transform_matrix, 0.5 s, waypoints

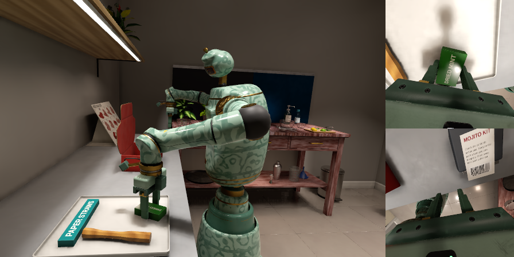R 372 -343 148, 2 1 -100, 0 -100 -1, 37. L 369 486 19, 0 0 -100, -41 -91 0, 49. Base. Camera 277 1111 384, -4 -98 -17, -100 3 5
right matrix: 1.000 -0.002 0.018 0.372 -0.002 -1.000 0.014 -0.343 0.018 -0.014 -1.000 0.148; gripper: 0.037
left matrix: 0.913 -0.408 -0.002 0.369 -0.408 -0.913 -0.003 0.486 -0.001 0.003 -1.000 0.019; gripper: 0.049
base: 0.000 0.000 0.000

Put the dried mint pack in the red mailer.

left matrix: 0.913 -0.408 -0.003 0.369 -0.408 -0.913 -0.003 0.486 -0.001 0.004 -1.000 0.067; gripper: 0.046
